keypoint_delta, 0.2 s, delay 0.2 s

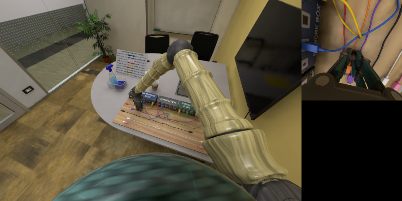R -107 854 647, 0 100 0, -34 0 -94, 14. Camera 887, 0 75 66, 100 0 0

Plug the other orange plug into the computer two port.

R499501500495499487505499513
